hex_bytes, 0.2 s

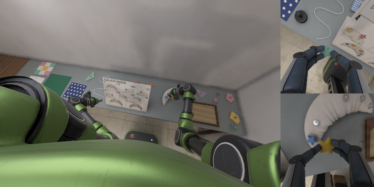R 310 880 388, 8 99 9, 94 -5 -33, 24, tips 0 -22 144, 12 17 147, -12 21 145. L -371 813 312, -9 93 35, 97 0 23, 14, tips 0 16 145, 12 -15 146, -12 -15 146. Base. Head 11 64. Camera 985, 0 90 44, 100 0 0

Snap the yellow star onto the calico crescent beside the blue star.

89572E80D76781899EEDA8007F4800800800800800800800800800800800800800FFF800800800800800800800800800800800800800800
